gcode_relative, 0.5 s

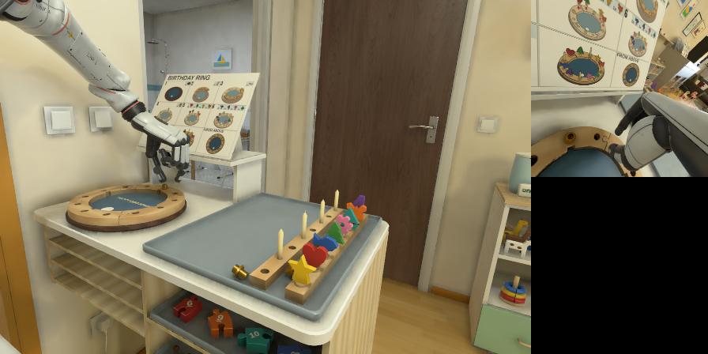R 664 297 104, 5 4 -100, 67 -74 0, 9, tips 22 45 176, 22 88 178, 9 62 102, -14 57 92, -30 56 82. Base. Camera 53 -385 326, 84 49 -24, 51 -86 4

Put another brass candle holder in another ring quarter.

G91 G1 X-59.6 Y-102.2 Z-6.7 A-10.1 B10.5 C13.4 S8.3
M100 (middle) 0.1 -0.2 2.9
M100 (little) -0.6 -0.2 1.3
